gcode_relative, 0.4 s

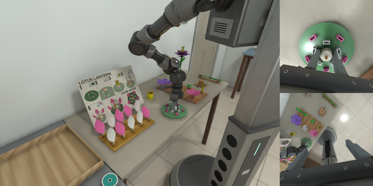R 341 -157 613, 0 0 -100, -20 -98 0, 110. L 231 229 34, -1 0 -100, 74 -68 0, 37. Base. Camera -531 703 623, 83 -26 -49, -30 -95 0

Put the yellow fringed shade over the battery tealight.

T2 G91 G1 X1.3 Y0.5 Z25.3
